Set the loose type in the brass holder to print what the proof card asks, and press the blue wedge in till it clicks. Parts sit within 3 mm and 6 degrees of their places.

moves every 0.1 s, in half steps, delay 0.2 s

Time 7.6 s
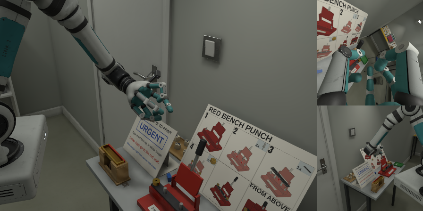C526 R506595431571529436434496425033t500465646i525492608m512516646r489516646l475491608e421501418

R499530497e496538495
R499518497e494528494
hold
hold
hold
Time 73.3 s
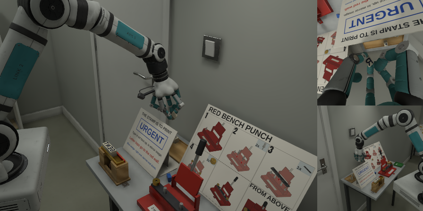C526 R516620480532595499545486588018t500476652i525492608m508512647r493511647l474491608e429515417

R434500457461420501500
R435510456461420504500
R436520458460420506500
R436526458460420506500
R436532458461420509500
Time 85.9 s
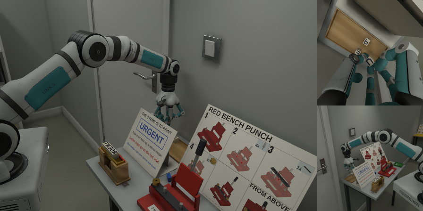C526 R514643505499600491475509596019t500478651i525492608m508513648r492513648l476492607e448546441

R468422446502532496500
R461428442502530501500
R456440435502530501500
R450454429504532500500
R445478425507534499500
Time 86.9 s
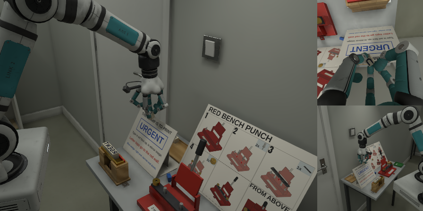C526 R495619474504600501542497591019t500478651i525492608m508513648r492513648l476492607e424511412

R443538428513528505500
R443538428513526505500
R447538435513524505500
R452534442511522504500
R459530450509518505500
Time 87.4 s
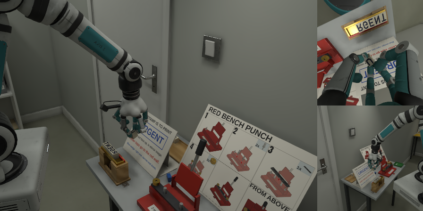C526 R480628457503599512563489577019t500478651i525492608m508513648r492513648l476492607e413504399

R464526458506516506500
R473522467504512505500
R482518479504508502500
R491512488
hold
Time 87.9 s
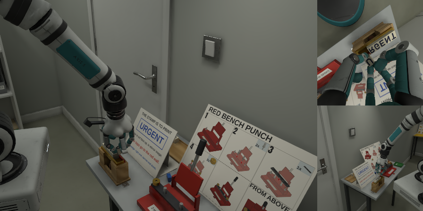C526 R469637443501598520576486563019t500478651i525492608m508513648r492513648l476492607e407503393

R499498497502500501500
hold
hold
R499506497500500496500
R500514496500500491500
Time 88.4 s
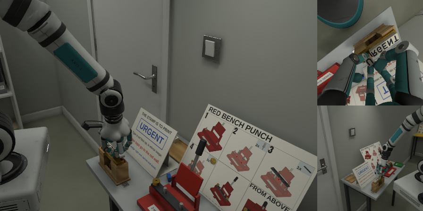C526 R467639442501598522578485561019t500478651i525492608m508513648r492513648l476492607e407503393

R497512494
R496508495
R496506495
R496504495499500502500
R500506500494500511500
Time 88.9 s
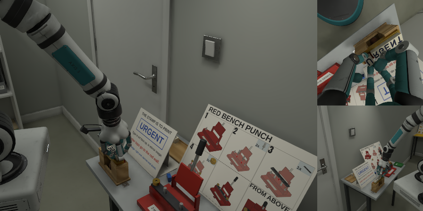C526 R467642441505597522577482561019t500478651i525492608m508513648r492513648l476492607e408503393

R507508504488500518500
R510510507484500521500
R508508507485500519500
R502504505491500513500
R500502504
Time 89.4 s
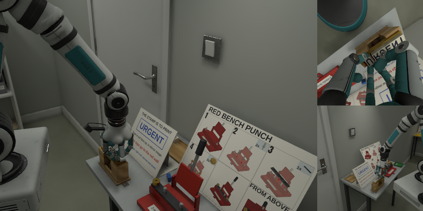C526 R467644441496599516579494562019t500478651i525492608m508513648r492513648l476492607e415505398

R498500504
hold
R497498501
hold
hold
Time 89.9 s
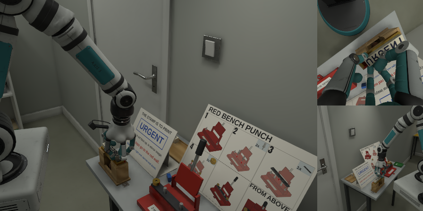C526 R467645443488599510579504562019t500478651i525492608m508513648r492513648l476492607e419506401

hold
Rt500494499m502503500r498503500
Rm503504500r497504500
Rt500494499
Rt500494498
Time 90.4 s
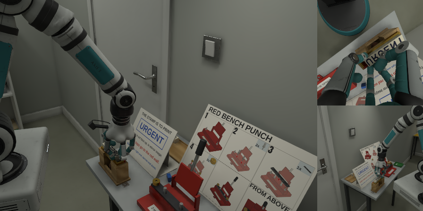C526 R467645443488599510579504562020t500477651i525492608m508513648r492513648l476492607e419506401

Rt500494498m501500500r499500500
Rt500494498m501499499r499500499
Rt500495498
Rm501500499
Rt500499499
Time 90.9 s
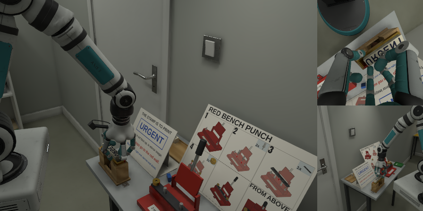C526 R467645443488599510579503562032t500466648i525492608m511516647r489516647l476492607e419506401

hold
Rt500501500
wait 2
R501496498
R503492499500502500500
R512482495497512501500
R523472492496526503500
R543476484493550505500
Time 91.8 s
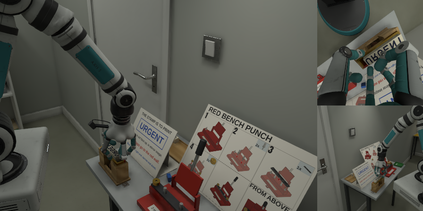C526 R467645443488599510579503561034t500465647i525492608m512516647r488516647l476492607e418506400

R562486479488570509500
R574494477485580510500
R577498476486584508500
R576500478485586506500
R576500478485586506500
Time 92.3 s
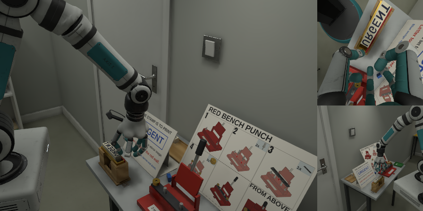C526 R481640439486599508598513514034t500465647i525492608m512516647r488516647l476492607e424508400

R576502478484586505500
R578504479484586505500
R579506484481586506500
R576510489481584506500
R567516491482578504500
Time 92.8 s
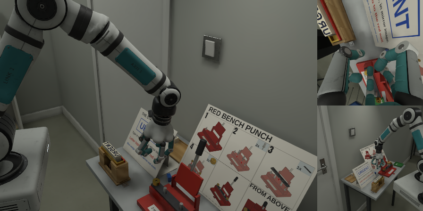C526 R502641434485599505575515436034t500465647i525492608m512516647r488516647l476492607e438514402

R551520489484570500500
R536522492487556500500
R522524498489544499500
R511532508491534495500
R503538515496522495500
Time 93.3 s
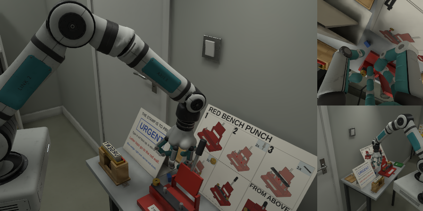C526 R519646431483598500516503401034t500465647i525492608m512516647r488516647l476492607e451524404

R496542511501502498500
R495542502507486499500
R491540495507484499500
R486532492504490500500
R489518496
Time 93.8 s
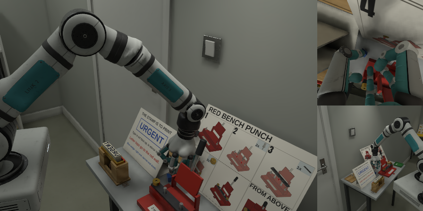C526 R520657434484599500504501400034t500465647i525492608m512516647r488516647l476492607e456530407

hold
hold
hold
Rt500489500m497496500r503495499
hold
Rt500490500m496495499r503495499
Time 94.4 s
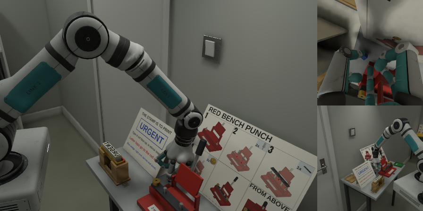C526 R518662433484599501509502400034t500465647i525492608m512516647r488516647l476492607e457531407

Rm496494498r504494498
Rm495494497r504494498
Rm495494497r505494497
Rm495494497r505494497
Rm495494496r506494496
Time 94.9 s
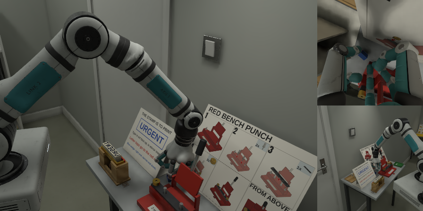C526 R518662433484599501509502400030t500454647i525492608m507509645r493509645l476492607e457531407

Rm494494496r506494496
Rm493495496r507495496
Rm493496496
hold
Rr506498497
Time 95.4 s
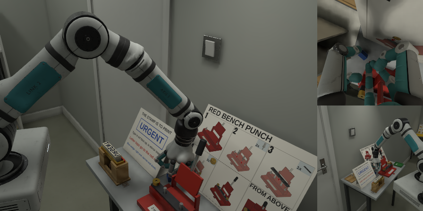C526 R518662433484599501509502400023t500454647i525492608m506502643r494501643l476492607e457531407

R495506497501500498500
R491514495499500497500
R489516496497500496500
R489516496
R487516495499500497500
R490514497499500497500
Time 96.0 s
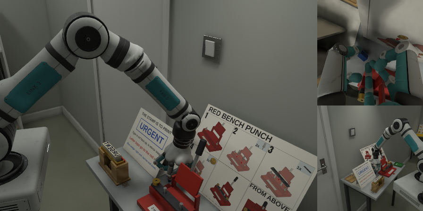C526 R517664433486599500509501400023t500454647i525492608m506501643r494501643l476492607e457531408

R492508498
hold
hold
hold
Rt500512500m491495494r508496494
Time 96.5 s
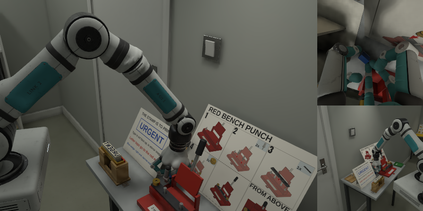C526 R515668433487599499509500400023t500454647i525492608m506501643r494500642l476492607e457531408

hold
Rt500512500
Rt500509499m492496494r509497494
Rt500513497
Rt500517495r509496494
Rt500519493m491496494r509496494
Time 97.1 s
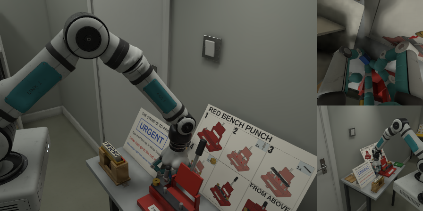C526 R515667433487599499509500400016t500463648i525492608m505499641r494499641l476492607e457531408

Rr509495493
Rt500516493r510496493
Rt500515494r511496493
Rt500513494
hold
R501496498t500511494
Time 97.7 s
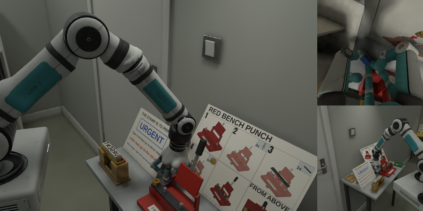C526 R515667433487599499509500400014t500467648i525492608m505502642r494502642l476492607e457531408

R505488498497502496500
R512478500496502495500
R514466503493506492500
R520458504489508487500t500512495
R521452503485508485500m492494493
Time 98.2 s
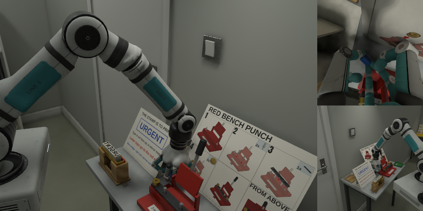C526 R517665433489599497508498400014t500467646i525492608m505502642r494502642l476492607e456531409

R522450501486508483500t500513496
R522450501486508483500
R520450497488504484500t500514497
R509454487494488490500t500513496m491494493
R495460477499472497500
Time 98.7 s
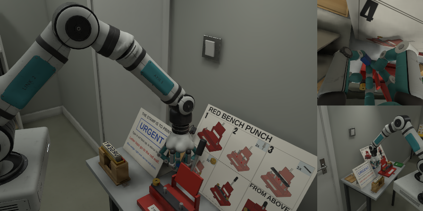C526 R523653433502599486499486401014t500467647i525492608m506502642r495503642l476492607e450525410

R475474475502454508500t500512494
R458486482503440515500t500510495
R445490493500436516500t500508495m491494493
R439486503497434514500t500507495
R439488508497434514500t500507495
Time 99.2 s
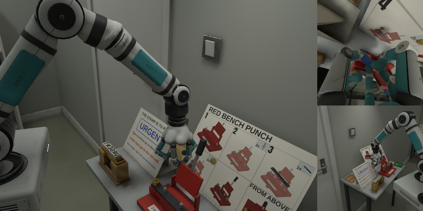C526 R520645429506599486531485406014t500468647i525492608m506503642r495503642l476492607e443519406

R439492508498434517500
R441494509498434517500t500508497
R442494514496434516500t500510498
R443496517496434516500t500510499
R441496516498434517500t500509500
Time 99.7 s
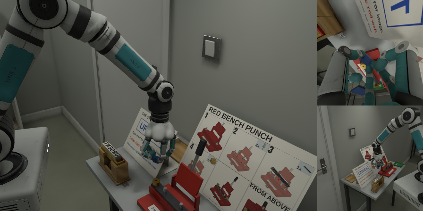C526 R503642431500599486582492443015t500467645i525492608m506502642r495503642l476492607e434513405

R441496516498434517500t500510500
R443494517499434518500t500510498
R443496517499434518500t500510496
R443498517499434518500t500506496
R444498515499438518500t500501497
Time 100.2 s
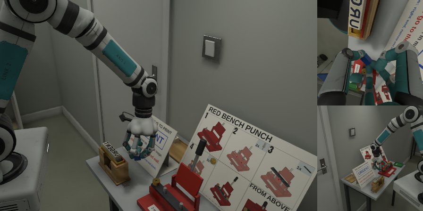C526 R489642436496598482600503497014t500467649i525492608m506502642r495503642l476492607e428511407

R449498513500444516500t500499497
R460504510501454514500t500499497
R473508508500468512500t500502497m491495493r510496494
R486506501499484506500t500507496
Rt500512497
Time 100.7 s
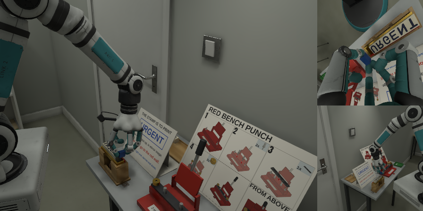C526 R474642441492597478581519555016t500464647i525492608m507501641r495501641l476492607e423509408

Rt500512498
Rt500509500
Rt500509500
Rt500510500m491496494
Rt500512498
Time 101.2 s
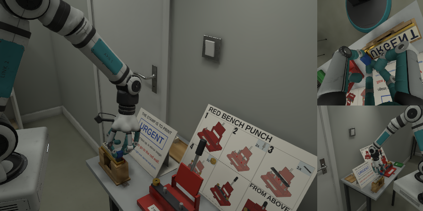C526 R472643441491597477576522561015t500466647i525492608m507501641r496501641l476492607e423509409

Rt500513495
Rt500509495
Rt500505496m491496494
Rt500502497
Rt500502497
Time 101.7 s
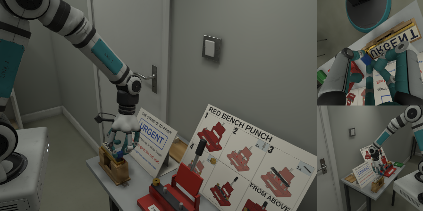C526 R472643441491597477576522561014t500467649i525492608m507502641r496502641l476492607e423510409

Rt500503496
Rt500506496m491496495
Rt500509496
Rt500512497
Rt500511499
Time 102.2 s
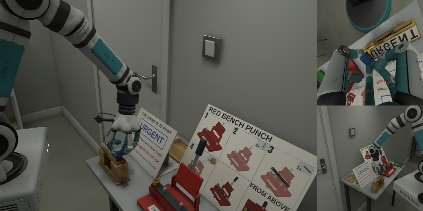C526 R472643441491597477576522561015t500465645i525492608m507501641r496501641l476492607e423510409

R499498497501504498500t500509500
R502500496500514496500t500509500
R502502496499518497500t500510499
R499508502t500511497
R496510503t500511495
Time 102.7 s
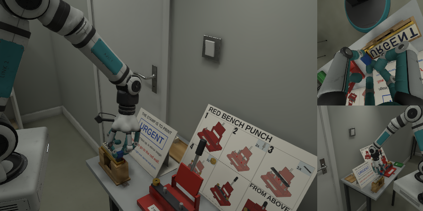C526 R472643441492597477580520557014t500467648i525492608m508502641r496502641l476492607e423509409

R495508502t500506496
R497506501t500502497
R500506500t500501497
R502506501t500501497
R502504501t500504496
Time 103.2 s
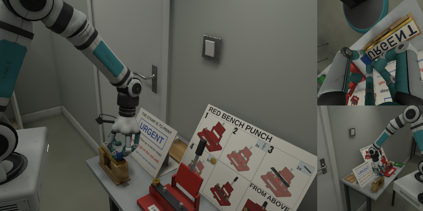C526 R472645442491597477582521553015t500466648i525492608m507502641r496502641l476492607e424510411

R501500498503500495500t500508496m490496494
R497498496510500485500t500511497
R494498494516500479500t500512498
R492498493517500477500t500509500
R494498494514500483500t500509500
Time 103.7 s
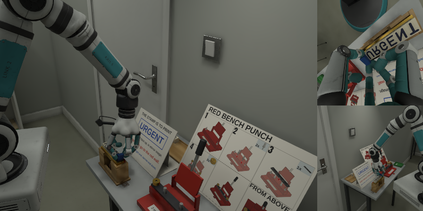C526 R472646442495598480583515554015t500465645i525492608m507501641r496501641l476492607e423510410

Rt500510500
Rt500512498m491495494
Rt500513495
R501500498501500498500t500510495
Rt500506496
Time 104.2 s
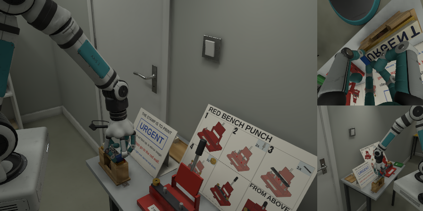C526 R471646442507599489584500555014t500466649i525492608m507501641r496501641l476492607e417507405

Rt500504496
Rt500492498m494500500r505499500
Rt500492498r504500501
Rt500490499m494500500r503501501
Rt500486500m495501501r502502501
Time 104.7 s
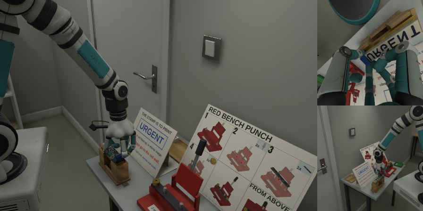C526 R471646442508599490584499555016t500464647i525492608m507501642r496501641l476492607e417507405

Rt500490501
Rt500496501
R498498499m496500499
Rt500502500
hold
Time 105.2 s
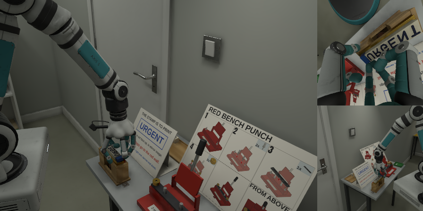C526 R471646442508599489584499555028t500449647i525492608m506504645r494504645l476492607e417507405

Rt500501500
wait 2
R501496498
R503492499
R504480500501500503500
R508472502500502509500
R523482508499502522500
R537502516500502534500
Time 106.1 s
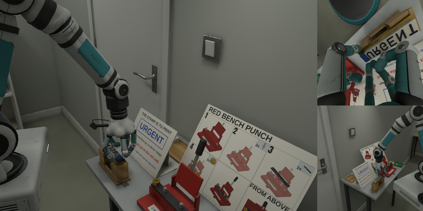C526 R472644442507599490584500555027t500451647i525492608m506504645r494504645l476492607e416506404

R535516515499502531500
R523520508500500521500
R508516502500500509500
R501512498
R497510496
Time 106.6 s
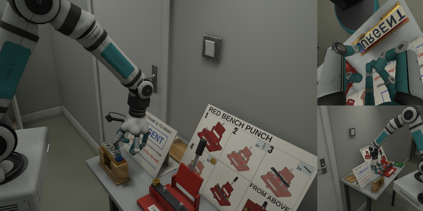C526 R478645446485598489583519553027t500451647i525492608m506504645r494504645l476492607e430512410

R497512496t500502500
R499514497t500503500
R499516497t500504500
Rt500505500
hold
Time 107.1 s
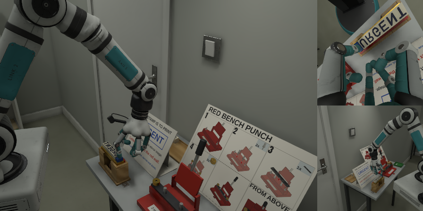C526 R479647446481598488582522553027t500450646i525492608m506504645r494504645l476492607e432514411

hold
R497492496
R496470495
R490440493506500494500
R485416490506500494500t500501500
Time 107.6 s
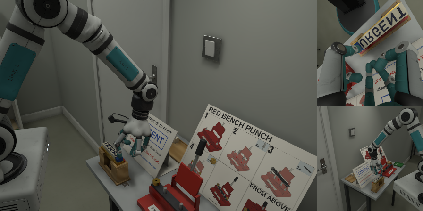C526 R479646446481597488582523553025t500453646i525492608m506504645r494504645l476492607e432514411

R476406482506500489500
R469406478507500488500
R461406475508500489500
R461408472508500489500
R464416474507500488500
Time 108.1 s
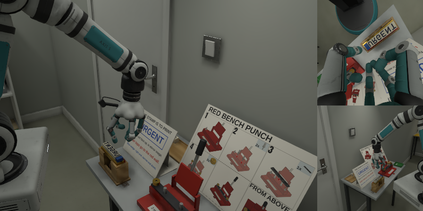C526 R474625443489599493583513554024t500456646i525492608m506504645r494504645l476492607e414505399

R467424477506500489500
R474440481506500494500
R483458486504500497500
R493478492501500498500
R497492496
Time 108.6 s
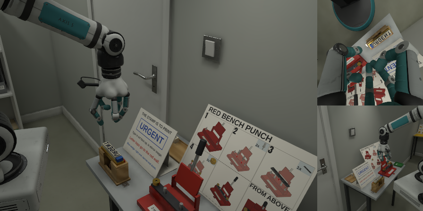C526 R465604437499600500584501554024t500456646i525492608m506504645r494504645l476492607e390502382

hold
hold
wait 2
R501500498
R503500499
hold
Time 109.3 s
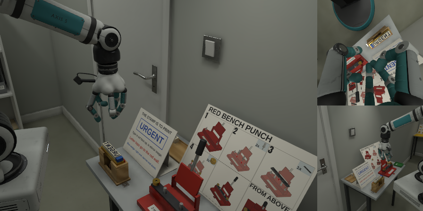C526 R464601436500600500584500554024t500456646i525492608m506504645r494504645l476492607e387502380

hold
hold
Rt500498501i501500504m499503500r501503501l499500504
Rt500487504i509497521m511519507r489520508l491497522
Rt500471504i532490537m525539509r475540510l468490538
Rt500464501i548484534m541559503r459559503l451485535
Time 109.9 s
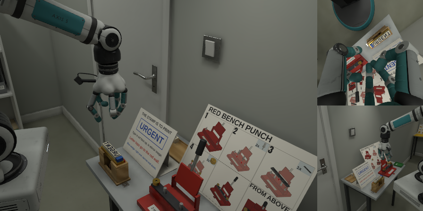C526 R464601436500600500584500554026t500454647i526492611m507506646r493505646l475492610e388502380

Rt500470497i550483517m534548497r466548497l448484517
Rt500482497m525535492r475535491l466489503
Rt500489497i516495498m512517493l483495498
Rr494508496l494498499
hold
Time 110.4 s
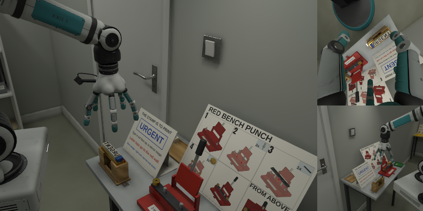C526 R464601436500600500584500554148t500414648i580474648m547564651r453565651l420474648e388502380

Rt500500499
Rt500501500
hold
hold
hold
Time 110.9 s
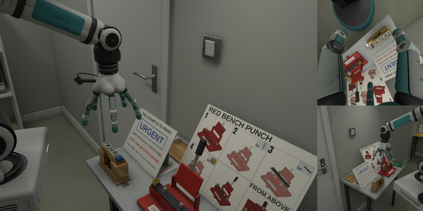C526 R464601436500600500584500554158t500409646i586472646m553573647r448572647l414472647e388502380

hold
hold
hold
hold
hold
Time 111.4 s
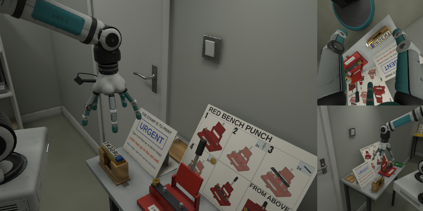C526 R464601436500600500584500554158t500410646i586472646m553573647r448572647l414472647e388502380

done
